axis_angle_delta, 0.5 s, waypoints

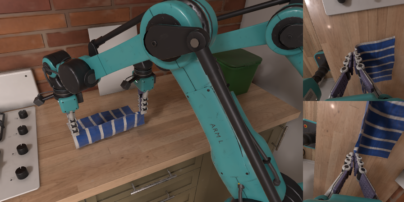R 583 194 124, 4 0 -100, 100 8 4, 2. L 563 463 125, 2 0 -100, 100 8 2, 2. Camera -84 473 649, 75 -36 -56, -42 -91 1

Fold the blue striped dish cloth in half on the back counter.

right position: 4.7 0.3 2.1; rotation: 0.12 -0.99 0.00 2.9; gripper: 0.5
left position: 4.7 0.4 2.1; rotation: 0.01 -1.00 0.00 1.6; gripper: 0.5
